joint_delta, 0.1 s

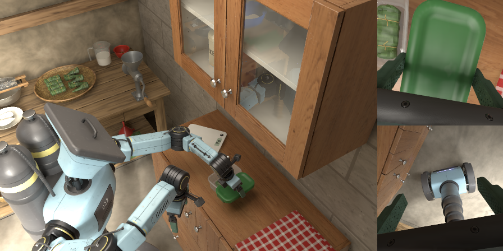R joints 124 11 -95 82 -57 96 -109, 407 -1 288, 0 0 -100, 0 -100 0, 110. L joints 76 41 -63 89 57 -104 89, 557 301 105, 26 24 -93, 77 -64 5, 97. Torso joints 225. Camera 681 -678 1402, -22 69 -68, 96 26 -5

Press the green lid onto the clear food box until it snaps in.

L467591528589512503522490
